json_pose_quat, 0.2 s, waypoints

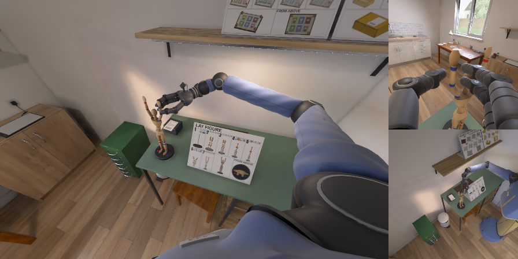R 709 -93 395, -15 97 -19, 99 15 2, 28, tips 0 -25 177, 15 25 178, -15 25 178. Base. Head -22 44. Camera 133 -39 779, 67 -27 -69, -38 -93 0
{"arm": {"position": [0.709, -0.093, 0.395], "rotation": [0.480, -0.498, -0.587, -0.420], "gripper": 0.028, "thumb": [0.000, -0.025, 0.177], "index": [0.015, 0.025, 0.178], "middle": [-0.015, 0.025, 0.178]}, "base": [0.000, 0.000, 0.000], "head": [-0.387, 0.760]}

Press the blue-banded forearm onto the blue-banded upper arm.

{"arm": {"position": [0.709, -0.094, 0.395], "gripper": 0.019, "thumb": [0.000, -0.019, 0.177], "index": [0.015, 0.020, 0.178], "middle": [-0.015, 0.020, 0.178]}}
